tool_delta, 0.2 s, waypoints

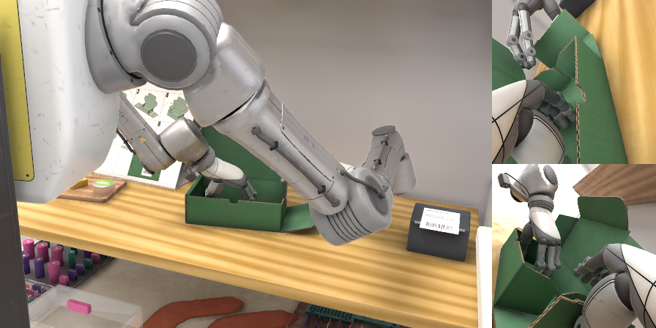R 152 476 1193, -48 81 34, -66 -59 47, 104, tips 9 -10 133, 25 113 135, 6 112 135, -11 113 131. L -26 522 1209, -2 97 26, -97 4 -22, 67, tips 12 -10 134, 24 -94 135, 7 -92 135, -11 -93 132. Base. Camera 540, 1 31 95, 100 -3 0

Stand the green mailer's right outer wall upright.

R506505519498499500500t500501500i500500500m500500500r500500500 L504503512498501500497t500499500i501503501m500500500r500500500 B500500500
